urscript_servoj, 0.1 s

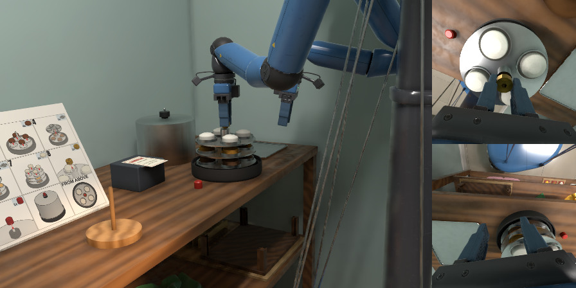R joints 0 -40 143 0 -94 0, 232 -215 163, 17 0 -99, 0 100 0, 57. L joints -49 24 82 0 -106 -129, 409 -159 165, 0 0 -100, 4 -100 0, 27. Torso joints 786. Base. Camera 56 1144 398, 28 -94 -22, -96 -28 -4
servoj([0.0000, -0.6920, 2.4926, 0.0022, -1.6325, -0.0002]) # right
rq_move(100) # right
servoj([-0.8483, 0.4270, 1.4276, 0.0029, -1.8566, -2.2497]) # left
rq_move(181) # left
set_torso([0.786])
set_base([0.000, 0.000, 0.0000])

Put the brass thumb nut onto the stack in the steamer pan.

servoj([0.0030, -0.6886, 2.4910, 0.0031, -1.6350, -0.0030]) # right
servoj([-0.8459, 0.4292, 1.4186, 0.0021, -1.8508, -2.6668]) # left
rq_move(146) # left
